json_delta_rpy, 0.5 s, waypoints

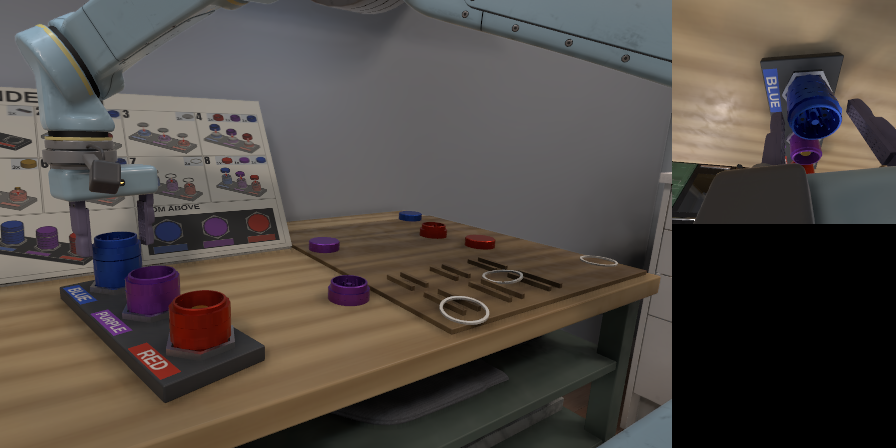R 622 416 72, -1 1 -100, 38 -92 -1, 63. Base. Camera 73 430 206, 83 -51 -21, -52 -85 2

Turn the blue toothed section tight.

{"arm": {"position": {"x": -9.0, "y": -12.5, "z": 0.0}, "rotation": {"roll": 0.4, "pitch": -0.3, "yaw": 30.7}, "grip": 0.31}, "base": {"forward": 0.0, "left": -0.1, "turn_left": -0.1}}
